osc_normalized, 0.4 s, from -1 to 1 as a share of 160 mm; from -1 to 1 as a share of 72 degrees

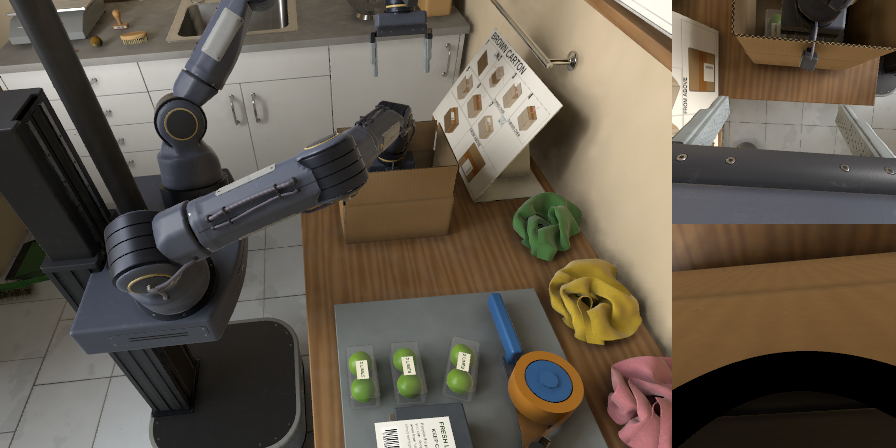R 530 107 900, 0 1 -100, 100 -1 0, 52. L 578 266 1154, -1 -38 -93, -100 3 0, 110. Base. Camera 351 -725 1657, 4 71 -71, 99 -10 -5

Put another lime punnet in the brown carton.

[0.000, 0.000, 0.000, 0.000, 0.000, 0.000, -0.21, 0.000, 0.000, 0.000, 0.000, 0.000, 0.000, -1.00, 0.000, 0.000, 0.000]
